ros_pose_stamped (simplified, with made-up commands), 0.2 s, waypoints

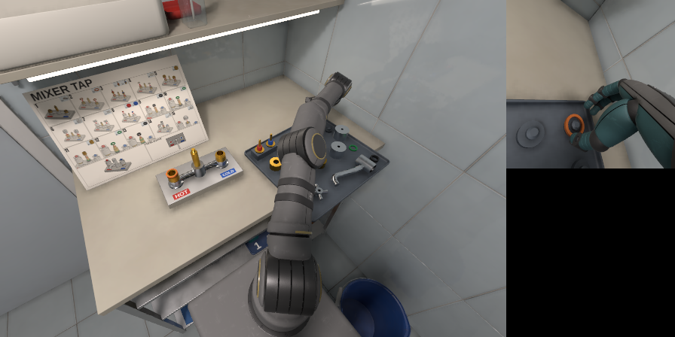R 464 -517 40, -1 0 -100, 72 -70 0, 39, tips 13 13 104, 20 66 105, 5 65 106. Base. Head -34 50. Camera 3 114 592, 53 -36 -77, -56 -83 0
pose: {position: {x: 0.4639, y: -0.5165, z: 0.0400}, orientation: {x: -0.921, y: -0.390, z: 0.003, w: 0.001}}
gripper: {position: 0.0395}
thumb: {thumb_x: 0.0128, thumb_y: 0.0135, thumb_z: 0.1043}
index: {index_x: 0.0197, index_y: 0.0658, index_z: 0.1055}
middle: {middle_x: 0.0050, middle_y: 0.0653, middle_z: 0.1056}
base: {forward: 0.0000, left: 0.0000, turn_left: 0.000}
head: {pan: -0.600, tilt: 0.871}

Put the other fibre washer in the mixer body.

pose: {position: {x: 0.4638, y: -0.5173, z: 0.0196}, orientation: {x: -0.918, y: -0.398, z: 0.002, w: 0.000}}
gripper: {position: 0.0394}
thumb: {thumb_x: 0.0130, thumb_y: 0.0136, thumb_z: 0.1043}
index: {index_x: 0.0197, index_y: 0.0660, index_z: 0.1055}
middle: {middle_x: 0.0050, middle_y: 0.0655, middle_z: 0.1057}
base: {forward: 0.0000, left: 0.0001, turn_left: 0.000}
head: {pan: -0.602, tilt: 0.872}
